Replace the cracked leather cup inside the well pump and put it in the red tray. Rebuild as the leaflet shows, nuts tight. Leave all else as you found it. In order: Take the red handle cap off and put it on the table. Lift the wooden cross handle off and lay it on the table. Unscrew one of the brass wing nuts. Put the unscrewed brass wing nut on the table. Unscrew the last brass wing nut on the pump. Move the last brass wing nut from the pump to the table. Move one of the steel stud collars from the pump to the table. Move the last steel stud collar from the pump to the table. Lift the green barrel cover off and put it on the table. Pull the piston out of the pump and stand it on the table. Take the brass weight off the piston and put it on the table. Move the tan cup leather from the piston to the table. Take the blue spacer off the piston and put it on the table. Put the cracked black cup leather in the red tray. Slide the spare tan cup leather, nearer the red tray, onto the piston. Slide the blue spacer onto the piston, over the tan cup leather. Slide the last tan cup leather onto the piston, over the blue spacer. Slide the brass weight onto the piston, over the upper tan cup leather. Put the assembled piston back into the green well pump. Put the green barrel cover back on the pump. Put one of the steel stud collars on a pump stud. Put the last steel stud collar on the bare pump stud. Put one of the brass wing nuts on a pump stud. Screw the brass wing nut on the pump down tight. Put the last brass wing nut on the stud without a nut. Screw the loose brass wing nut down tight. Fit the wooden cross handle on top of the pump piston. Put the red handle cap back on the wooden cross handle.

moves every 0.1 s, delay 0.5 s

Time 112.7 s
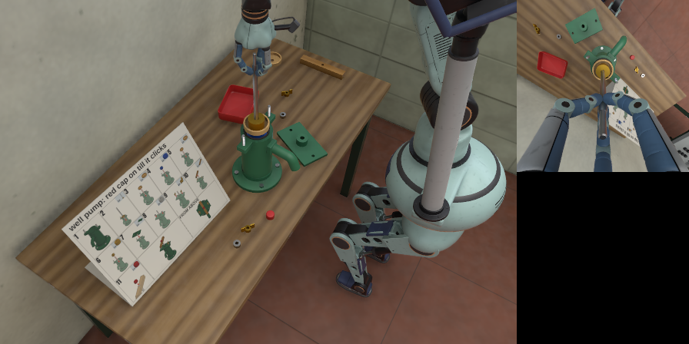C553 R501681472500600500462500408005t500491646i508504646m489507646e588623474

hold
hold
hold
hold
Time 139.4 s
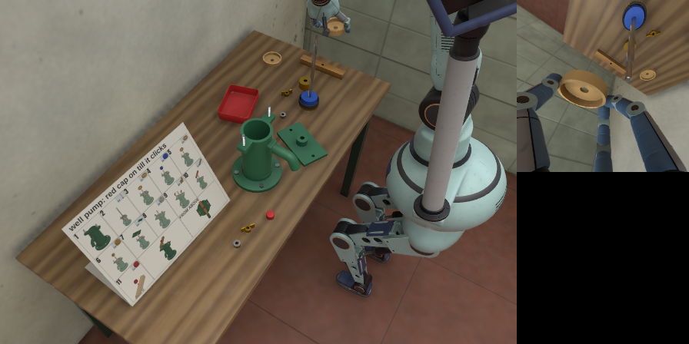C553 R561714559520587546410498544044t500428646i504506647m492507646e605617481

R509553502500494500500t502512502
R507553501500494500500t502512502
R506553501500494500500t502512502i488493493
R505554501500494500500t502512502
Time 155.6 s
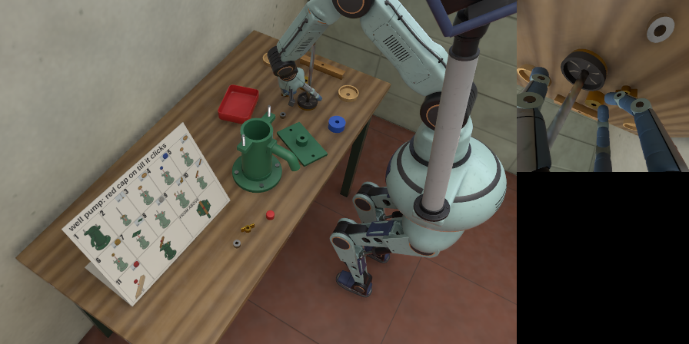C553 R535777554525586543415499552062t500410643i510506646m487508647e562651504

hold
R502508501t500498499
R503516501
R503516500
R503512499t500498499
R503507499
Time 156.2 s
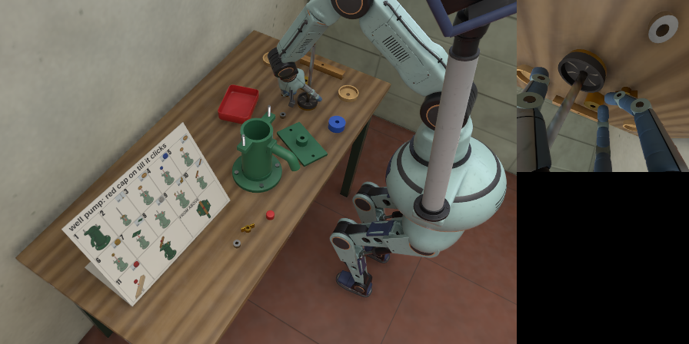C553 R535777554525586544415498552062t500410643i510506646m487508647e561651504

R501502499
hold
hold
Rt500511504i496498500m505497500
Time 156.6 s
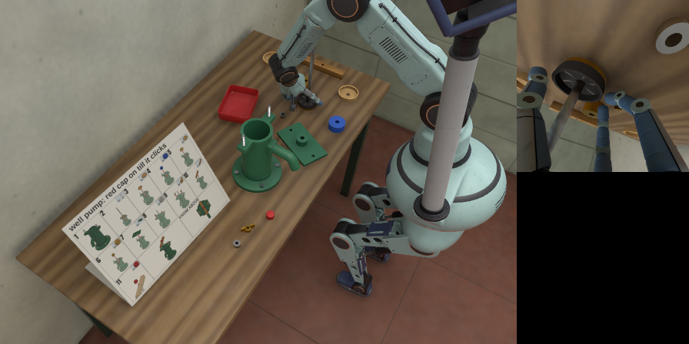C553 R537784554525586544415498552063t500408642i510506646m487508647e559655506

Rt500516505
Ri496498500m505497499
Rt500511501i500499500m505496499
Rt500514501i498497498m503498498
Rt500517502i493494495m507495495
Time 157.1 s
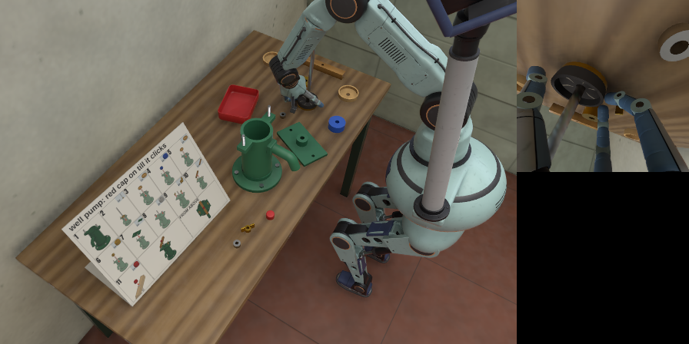C553 R537784554525586544415498552061t500410643i509506646m488508647e559655506

Rt500519503i487490492m512492492
Rt500518503i485488490m513489491
Ri486489490
R500499500i488490491
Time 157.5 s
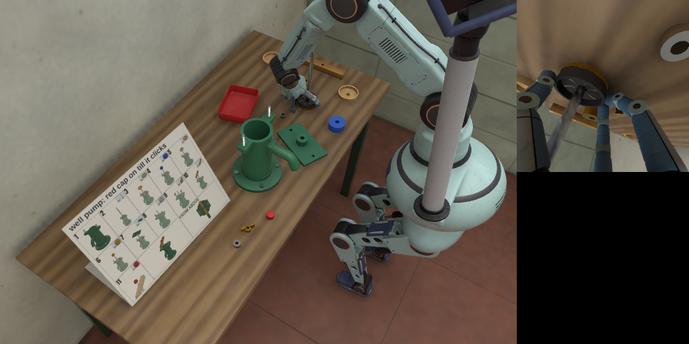C553 R537784554525586544415498552050t500421645i508506647m492506647e559655506

R500493500i489491492m512491493
R500484500
R500473500i488491492m511492493
R500464501
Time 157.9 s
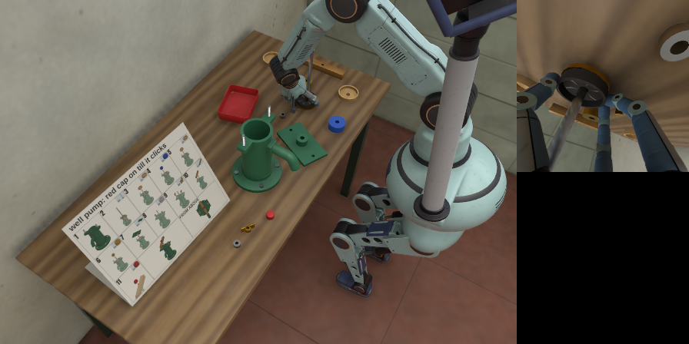C553 R537784554525586544415498552045t500426645i506506647m493506646e559655506

R500459501
R499457500
R500456500
R500457500t500514502i488492492m511491492
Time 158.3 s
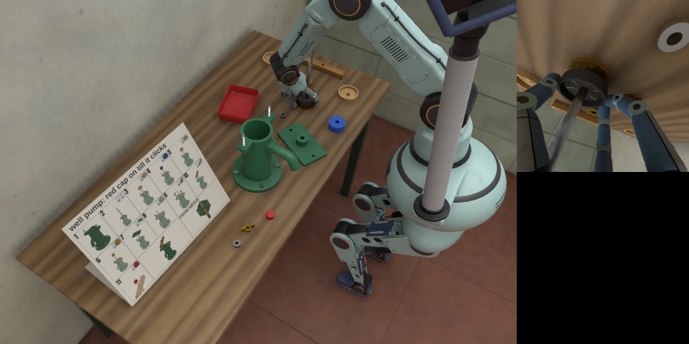C553 R537775554525586544415498552045t500427645i505506646m493507647e562650504

R500456500
R500456500
R499456500
R499457501
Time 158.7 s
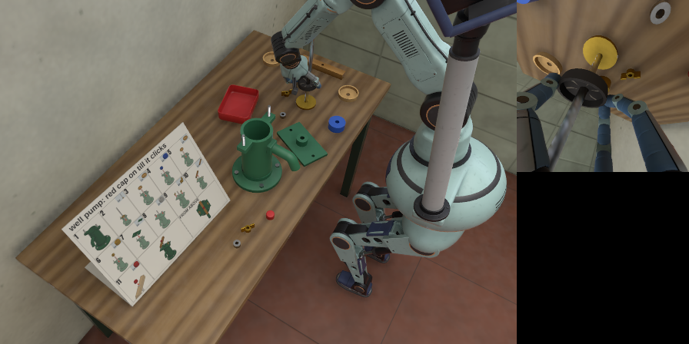C553 R537759554525586544415498552045t500427645i505507646m493507647e571639499

R500456501
R500456500
R499457500
R499459501
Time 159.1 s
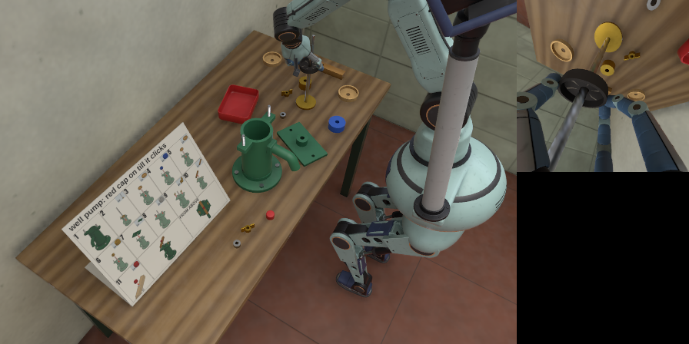C553 R537740554525587544415498552045t500428645i505507646m493507647e580631494

R500467500t501514502m512492492
R500476500
R500488500
R500497500t501513502i490491492m511490492
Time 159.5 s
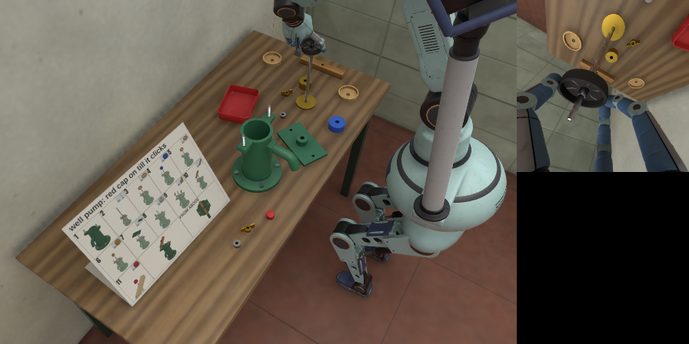C553 R537720554525587544415498552045t500428645i505507646m493507646e588625489

hold
hold
R490498501499503501500
R478495501498506503500
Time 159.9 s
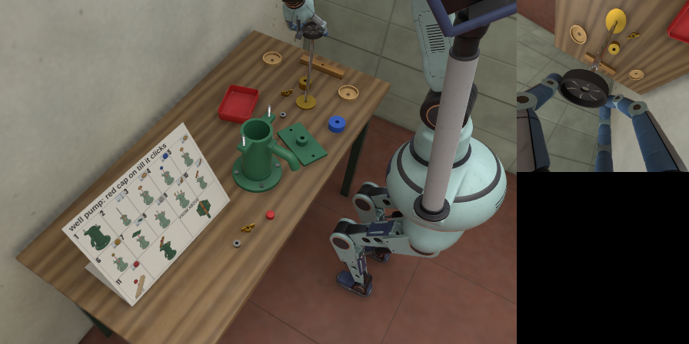C553 R537710554525587544415498552045t500428645i505508646m493508647e591623487

R464495501498510504500t501513502i490490493m512492492
R454496500497512505500
R451503500496513506500
R451511500497514506500
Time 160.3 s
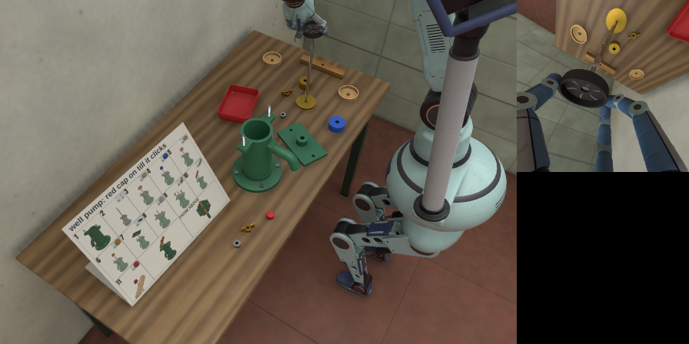C553 R536709554525587543416498554045t500428645i505508646m494508646e590624488

R454522499497514506500t501512502m510489492
R459530499497514506500t501512502i489491493
R465537499496514507500t501513502m511490492
R470542499496514507500t501513502m511491492
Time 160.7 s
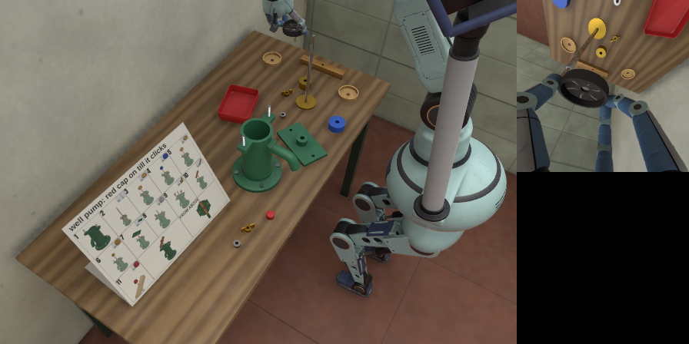C553 R517708554525591534426495568045t500428645i506508646m494508646e577633494

R476546500497514506500t501513502
R481548500497514506500t501513502m512492492
R486549500497513507500t501513502
R489550500497514507500t501513502m512493492
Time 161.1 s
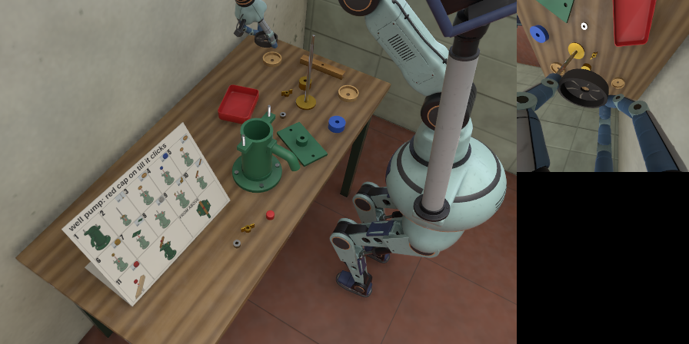C553 R499720553524594523443494582045t500428645i505507646m494508646e561649500

R492551500496514506500t502513502m510489492
R494550500496513506500t502513502
R497543500497511506500t502513502
R499533500498509505500t502513502m511490492
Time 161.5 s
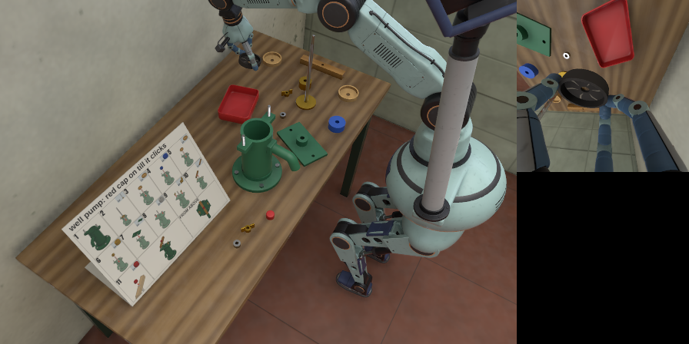C553 R490741552519597514463494593045t500428645i506508646m494508646e553663505

R500521500499506503500t502513502m512491492
R500513500499504502500t502513502m512492492
R500506500t501513502
Rt501513502i490490493m512493492
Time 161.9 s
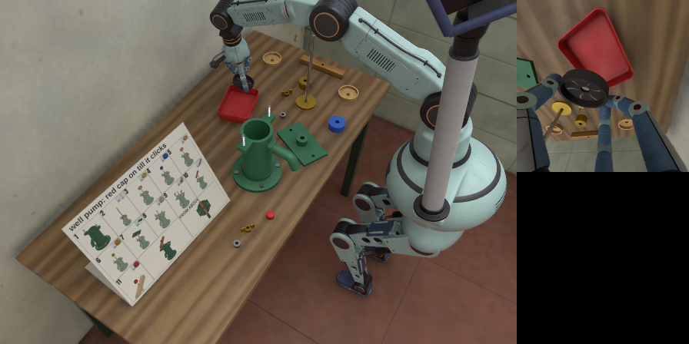C553 R487762552513599505482497598045t500428645i505508646m494508646e551672509

Rt502513502i490491493m510489492
Rt502513502
Rt502513502
Rt502513502m511490492
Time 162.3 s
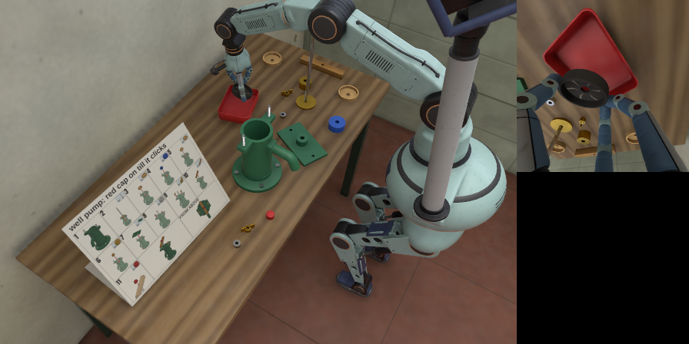C553 R486769552510599503489498599045t500428645i506508647m494508646e550675510

Rt502513502m511491492
Rt502513502
R499501501t501513502m512492492
R497505502t501513502i490490493
R494510503t501513502m512493492
R495519502t501513502i490491493m510489492
R498525501t501513502
R500523500t502513503
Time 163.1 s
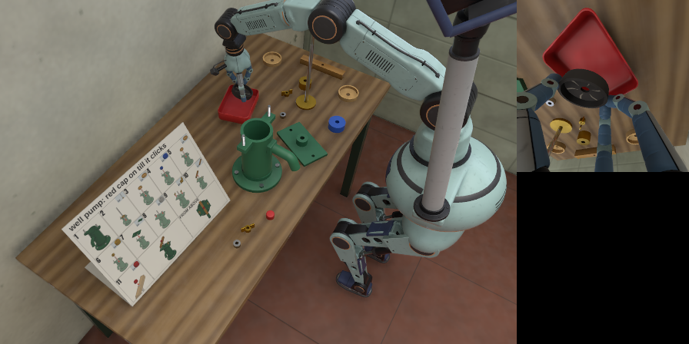C553 R486769552510599503489498599045t500428645i505508646m494508646e550675511

R501518500t502513503m511490493
R500513500t502513503m511491493
R500509500t502513502m512492493
Rt501513502
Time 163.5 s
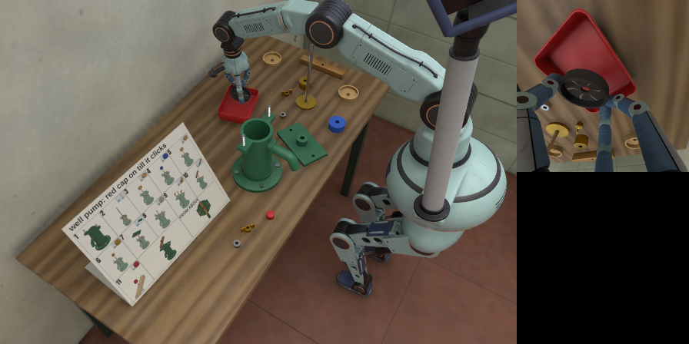C553 R485775553510599503489498599045t500428645i505508646m494508646e548682512

Rt501513502i491490494m512493493
R500500500t501513502
Rt501513502
Rt500498500i503502500m495498500
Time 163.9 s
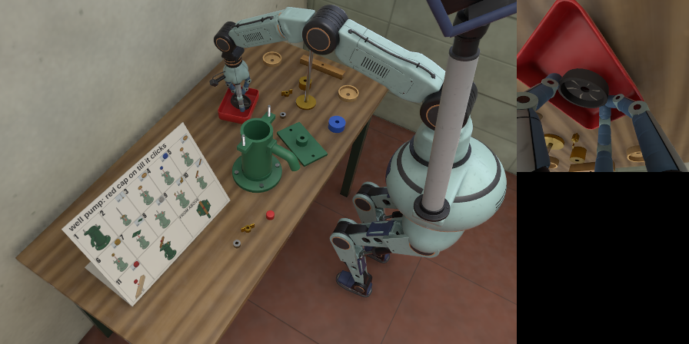C553 R485782553510599503489498599045t500428646i505508646m494508646e547685512

Rt500497500m495497500
Rt500493498m495497500
Rt500492497i503501500m495497500
Rt500491497i503501500m495497500
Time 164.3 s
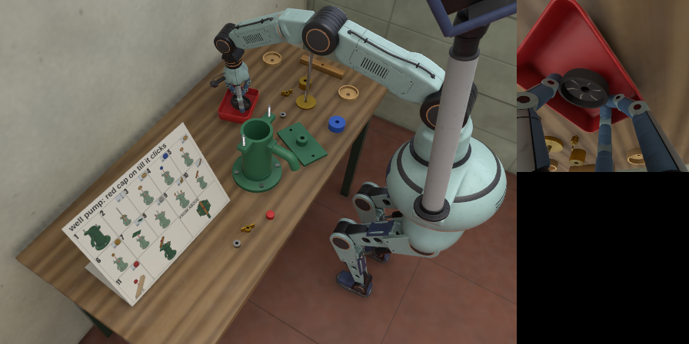C553 R485783553510599503489498599045t500428646i506508647m494509646e547685512

Rm495498500
Rt500500501i502500500m498501500
Rt500502502i502498500m501502500
Ri502498500m502502500
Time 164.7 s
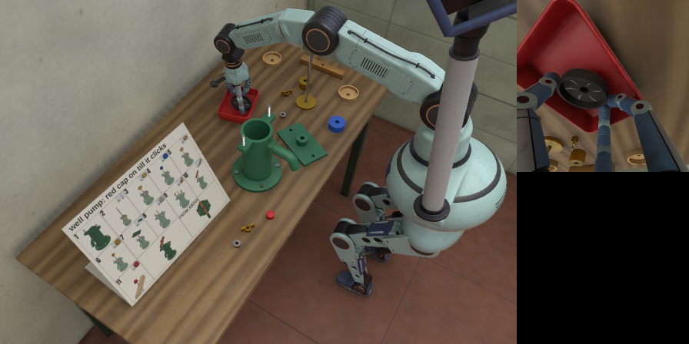C553 R485783553510599503489498599053t500422644i509510647m489508647e547685512

hold
Rt500499500i501499500
hold
hold
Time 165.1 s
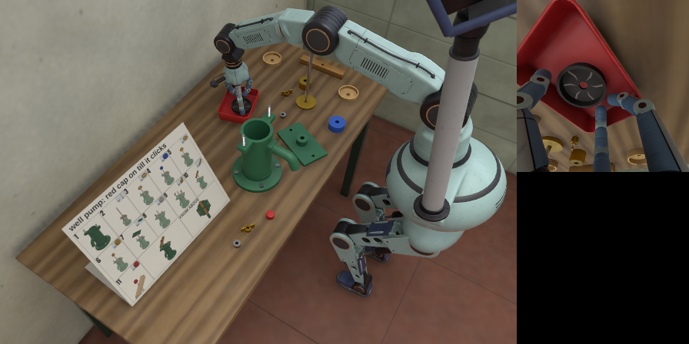C553 R485783553510599503489498599060t500417643i512510647m485506647e547685512

R500490500t500493498
R500479500500499500500
R501471502501495499500t500493498
R502469505502491498500t500493497
R503471511503487497500t500493497
R505476515503485496500t500493496
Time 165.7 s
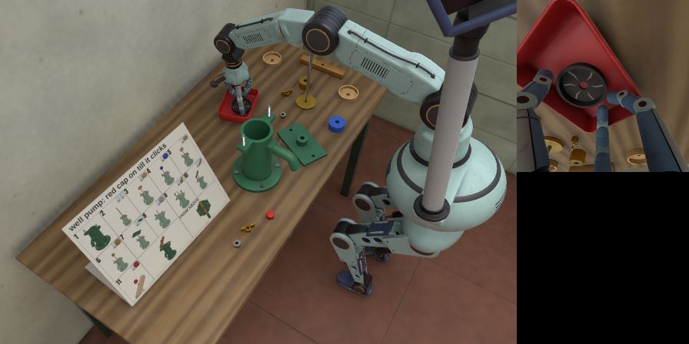C553 R485781553510599503489498599061t500414644i513508647m486507647e548684512

R506479520504483496500
R508483522504483496500
R509485524504483496500
R509489525504483496500
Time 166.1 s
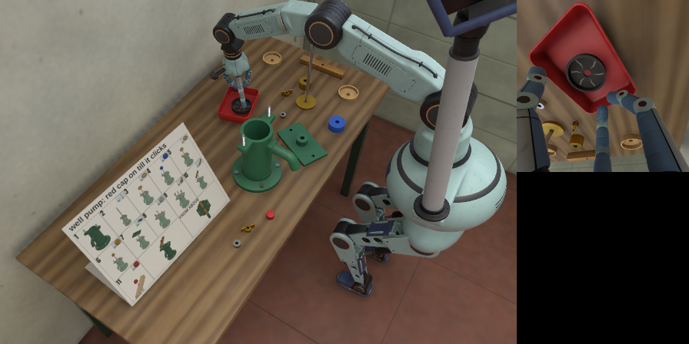C553 R485770554511599506479496598067t500406641i513508647m486507647e549678511

R510494526505483496500
R511498527505482497500
R511501527504483497500
R510504527504483496500
